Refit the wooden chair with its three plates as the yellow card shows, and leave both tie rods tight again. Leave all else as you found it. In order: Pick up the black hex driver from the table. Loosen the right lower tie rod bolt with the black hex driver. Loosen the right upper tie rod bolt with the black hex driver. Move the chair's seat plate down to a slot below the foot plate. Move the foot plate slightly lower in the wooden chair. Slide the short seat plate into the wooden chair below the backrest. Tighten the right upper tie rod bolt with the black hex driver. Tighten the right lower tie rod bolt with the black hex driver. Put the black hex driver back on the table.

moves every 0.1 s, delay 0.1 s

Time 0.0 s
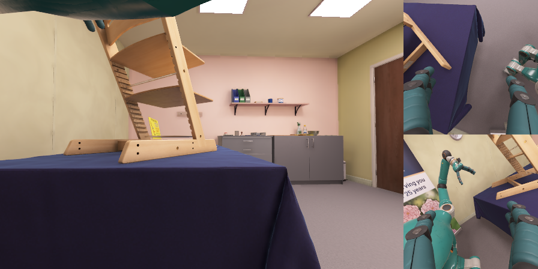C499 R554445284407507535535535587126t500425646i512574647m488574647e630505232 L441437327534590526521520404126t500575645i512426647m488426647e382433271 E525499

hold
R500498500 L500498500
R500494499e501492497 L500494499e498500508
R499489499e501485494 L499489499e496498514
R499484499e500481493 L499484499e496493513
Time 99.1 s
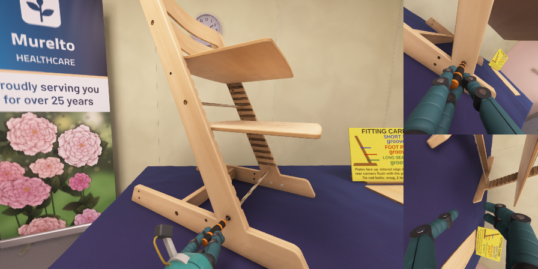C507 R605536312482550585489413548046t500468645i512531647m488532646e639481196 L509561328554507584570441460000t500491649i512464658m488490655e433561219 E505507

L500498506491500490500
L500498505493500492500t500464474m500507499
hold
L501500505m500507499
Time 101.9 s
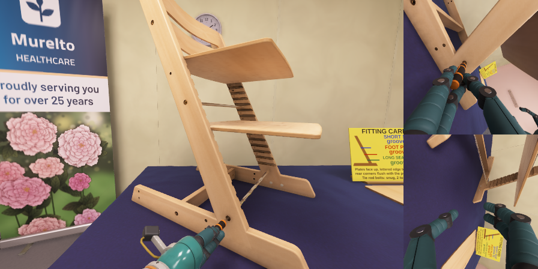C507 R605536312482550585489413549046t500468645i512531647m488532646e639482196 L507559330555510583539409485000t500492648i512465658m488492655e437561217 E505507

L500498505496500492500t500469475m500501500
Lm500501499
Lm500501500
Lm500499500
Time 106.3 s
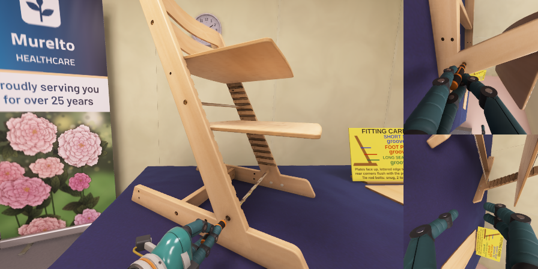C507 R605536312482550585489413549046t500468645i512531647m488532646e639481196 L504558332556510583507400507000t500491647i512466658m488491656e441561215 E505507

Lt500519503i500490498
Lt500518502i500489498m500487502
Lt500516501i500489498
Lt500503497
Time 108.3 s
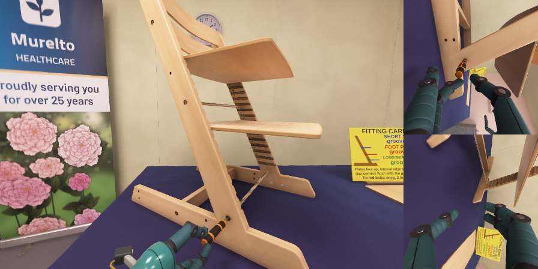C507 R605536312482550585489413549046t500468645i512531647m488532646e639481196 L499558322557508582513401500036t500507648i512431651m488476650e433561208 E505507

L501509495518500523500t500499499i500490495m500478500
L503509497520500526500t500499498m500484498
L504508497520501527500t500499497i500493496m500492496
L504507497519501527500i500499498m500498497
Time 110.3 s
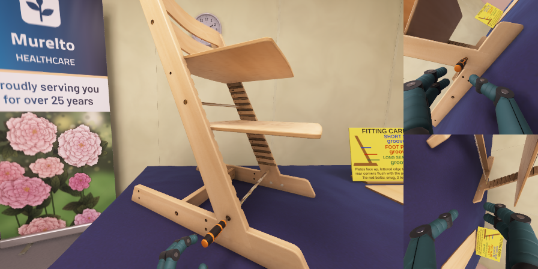C507 R605536312482550585489413549046t500468645i512531647m488532646e639481196 L499572321555495584544587477038t500506644i512449647m488453647e433561206 E505507

L495503503519501527500e503500500
L495501504519500527500e502500501
L495500504519500528500e501500502
L495499504518500526500
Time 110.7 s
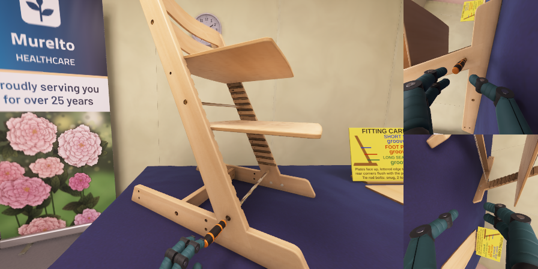C507 R605536312482550585489413549046t500468645i512531647m488532646e639481196 L497572322557494582503600505038t500506644i512449647m488453647e435562206 E505507

L495500503516500523500
L496500502512500518500
L497500502508500513500
L498499501505500507500
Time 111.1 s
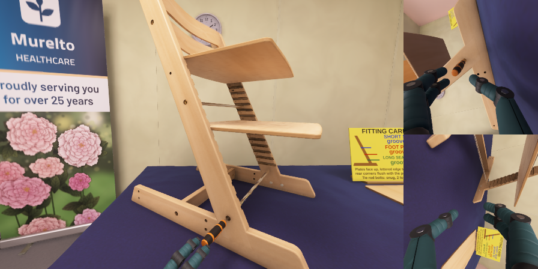C507 R605536311482550585489413549046t500468645i512531647m488532646e639481196 L495572323558495581472592526038t500506644i512449647m488453647e435562206 E505507

hold
hold
L501499503499500501500
L502498506
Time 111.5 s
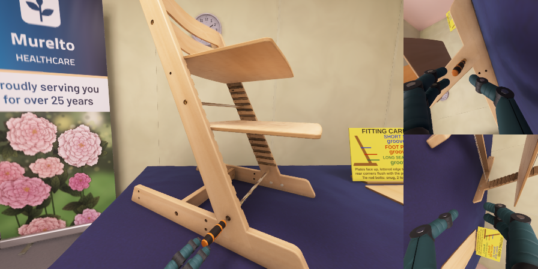C507 R605536312482550585489413549046t500468645i512531647m488532646e639481196 L494572324558495581468590528038t500506644i512449647m488453647e435562207 E505507

L504497510498500501500
L506498513497499502500
L509498516
L511499516499500501500
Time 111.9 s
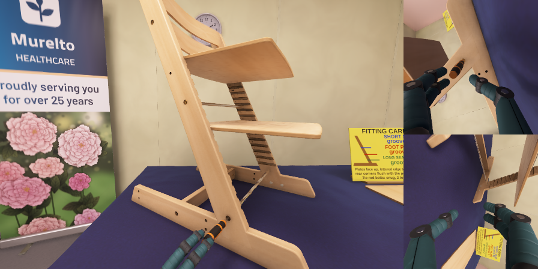C507 R605536312482550585489413549046t500468645i512531647m488532646e639482196 L497571328558499581465590525038t500506644i512449647m488453647e430561213 E505507

L510499513
L508499510
L506499507
L503499504
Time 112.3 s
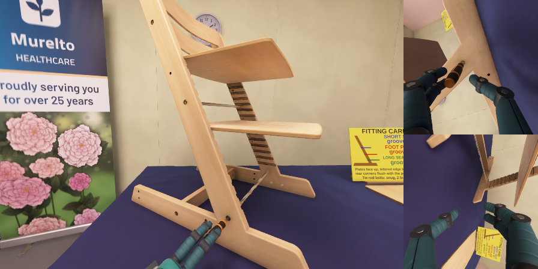C507 R605536311482550585489413549046t500468645i512531647m488532646e639482196 L501571334558500581465590525038t500506644i512449647m488453647e432560220 E505507

hold
hold
L500500500
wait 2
L501498499
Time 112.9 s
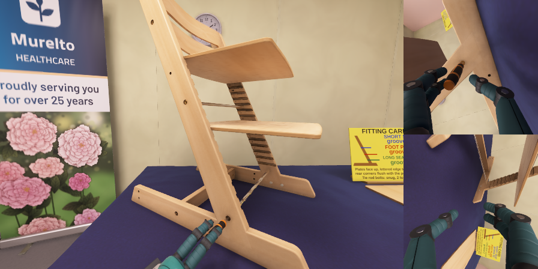C507 R605536312482550585489413549046t500468645i512531647m488532646e639481196 L501571334558500581465590525038t500506644i512449647m488453647e432560221 E505507

L501497498
L501498498
hold
L500500500
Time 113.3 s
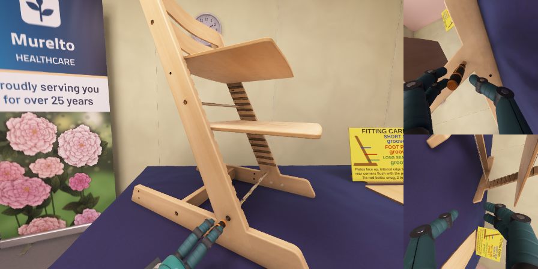C507 R605536311482550585489413549046t500468645i512531647m488532646e639482196 L502570334558500581465590525038t500506644i512449647m488453647e431560221 E505507

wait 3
Lt500481499i500523508m500522508
Lt500463492i500538509m500536509
Lt500459487m500534507
Li500526502
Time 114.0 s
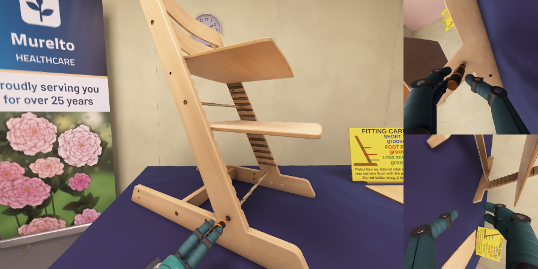C507 R605536312482550585489413549046t500468645i512531647m488532646e639481196 L502570334558500581465590525012t500492645i512462654m488465654e431560221 E505507

Lt500471482i500530499m500516499
Lt500465476i500532498m500516498
Lt500464474i500536497m500518498
Lt500462472i500539497m500520498
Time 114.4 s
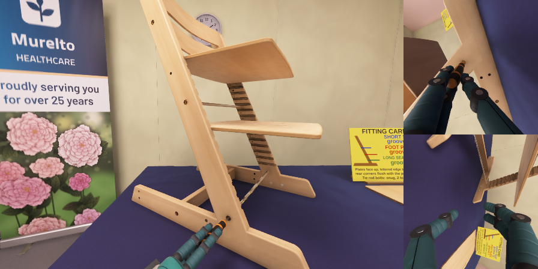C507 R605536312482550585489413549046t500468645i512531647m488532646e639481196 L501570334558501582465590524005t500487648i512458657m488472658e431560221 E505507

Lt500463471i500545496m500520497
L502498501t500460467i500550495m500518496
L500501501t500461468i500553494m500521496
L499503501t500459466i500558492m500521495
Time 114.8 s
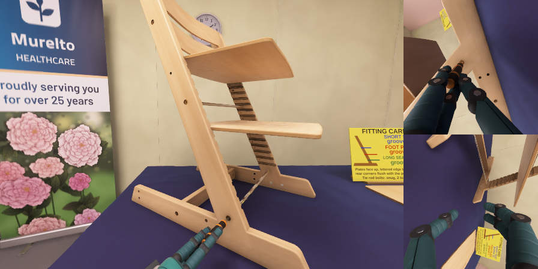C507 R605536312482550585489413549046t500468645i512531647m488532646e639481196 L501571334557501582464590523000t500485646i512454657m488482657e430560221 E505507

L499503501t500461466i500563490m500522495
L499503501503502499500t500459463i500563489m500510498
L499506502505502498500t500460463m500506499
L499508501505501497500t500458460i500563487m500505499e537502488
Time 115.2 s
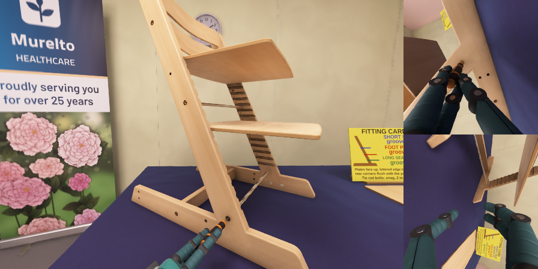C507 R605536311482550585489413549046t500468645i512531647m488532646e639482196 L500571334558500582465590525000t500486647i512457657m488484657e433561220 E505507

L499507500i500564487m500504499e525501492
L500507502502501501500t500457458
L501506504503502503500t500458458i500565486
L502506505502502501500t500457456i500564486m500504500
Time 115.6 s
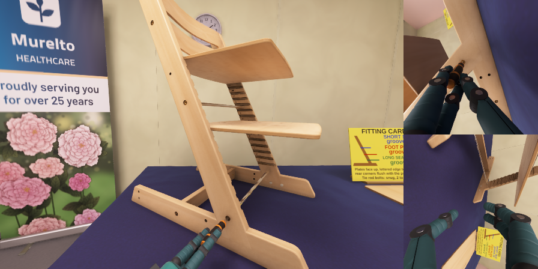C507 R605536312482550585489413549046t500468645i512531647m488532646e639482196 L501571334557496582467590527000t500486647i512457657m488483657e441561217 E505507

L502507505500501497500i500566485
L502507503t500457455m500503500
L501506503502501501500t500458454i500568484
L501505504m500505499
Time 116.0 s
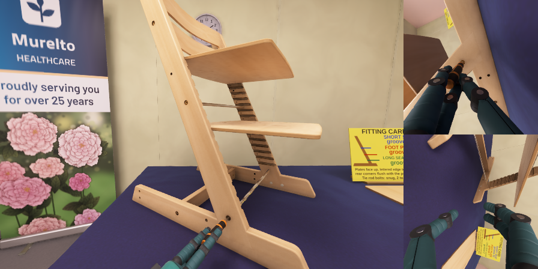C507 R605536312482550585489413549046t500468645i512531647m488532646e639482196 L501572335557496582469591526000t500485647i512456657m488481657e442561218 E505507

Li500569483
Li500569483m500504500
L501506503502501501500t500458453m500503500
Li500570482m500502500
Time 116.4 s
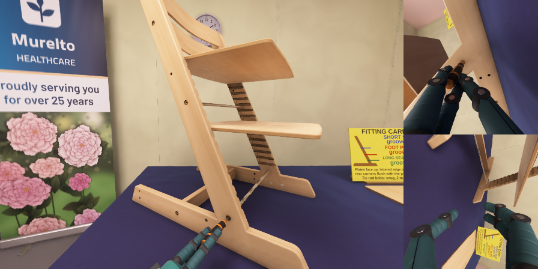C507 R605536312482550585489413549046t500468645i512531647m488532646e639481196 L501571335557496582468591527000t500485646i512457657m488482657e442561218 E505507

Lt500459453m500503500
L501505503m500505499e502499504
Lt500460455m500506499e494499507
Lt500459453m500504499e490499509
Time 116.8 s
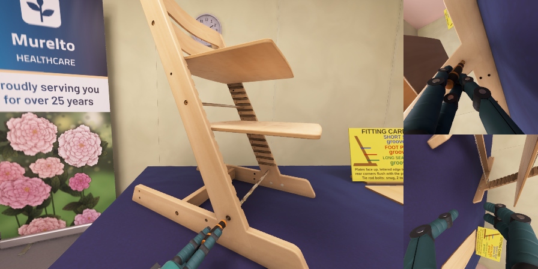C507 R605536312482550585489413549046t500468645i512531647m488532646e639482196 L501571335557496582468591528000t500485646i512457657m488481657e441561218 E505507

Lt500460456i500570481m500502500e490499509
Lt500460455e492499508
Lt500463461m500501500e493499508
L500506504t500462459i500570481m500502500e494499508
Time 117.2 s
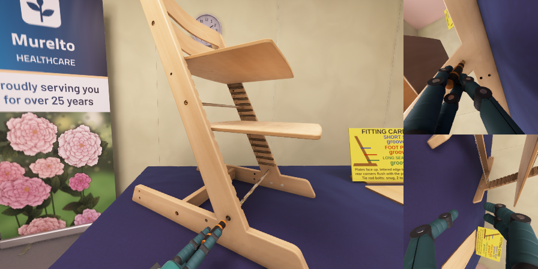C507 R605536312482550585489413549046t500468645i512531647m488532646e639482196 L501571335558495581468591528000t500485646i512458657m488482657e435560221 E505507

Lt500464462m500503500e495499507
Lt500462459m500504499e495498507
Lt500462460m500505499e495498507
Lt500462461m500505499e495498507
